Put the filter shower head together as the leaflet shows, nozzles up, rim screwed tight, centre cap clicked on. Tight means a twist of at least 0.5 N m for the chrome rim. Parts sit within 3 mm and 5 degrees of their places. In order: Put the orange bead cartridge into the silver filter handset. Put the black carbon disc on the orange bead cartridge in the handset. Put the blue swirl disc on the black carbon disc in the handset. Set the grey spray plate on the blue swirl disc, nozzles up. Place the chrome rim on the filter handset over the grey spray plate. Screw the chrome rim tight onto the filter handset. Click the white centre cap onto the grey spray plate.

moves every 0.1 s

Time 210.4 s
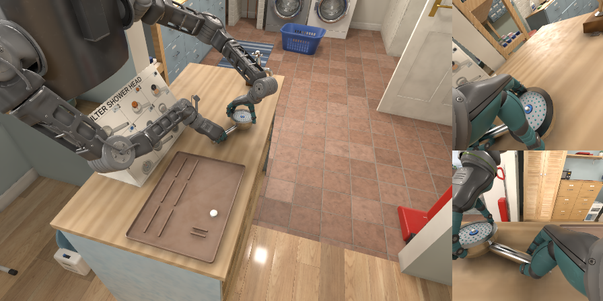C544 R497688472529586541581500442009t516530624i515562625m506545563r490543556e423630387 L521680499499600499580500440096t515516621i520390623m503394626r487399621e484599541

hold
hold
L500500500500500500500
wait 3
L500500500500500500500
hold
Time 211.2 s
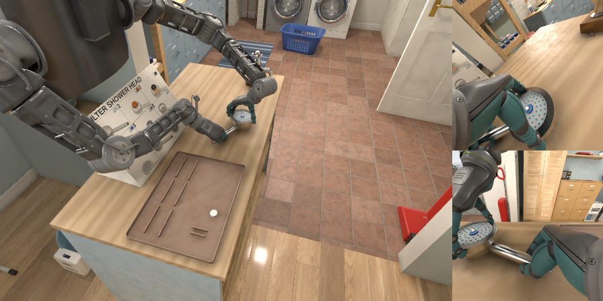C544 R497688472529586541581500442009t516530624i515562625m506545563r490543556e423630387 L521680499499600499579500439096t516516622i520390623m503394626r487399621e484598541

hold
hold
L501501501501498500500t499490502i499514504m502507501r500501500
L501502501501497500500t500496501i500506502m501503500
L501502501500496499500t501501500i500499500m500499500r500499500
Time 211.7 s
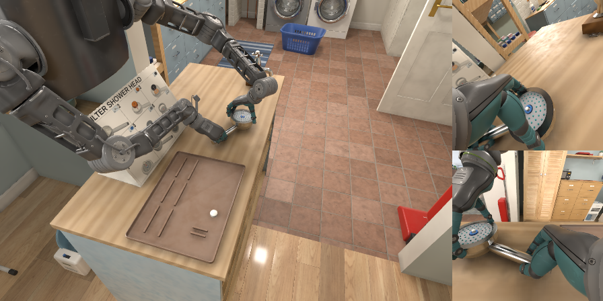C544 R497688472529586541581500442009t516530624i515562625m506545563r490543556e423630387 L521680499499600500581500441096t514517621i521390622m504394625r487399621e484599541

L501501501500495499500t502502499i500496498m500497498r500497500
L501499500500492500500t502503499i500492496m500495497r500497500
L501496499500488500500t501507496i500487491m500487492r500484493
L500493500500484500500t499509493i500489491m500489493r500485493
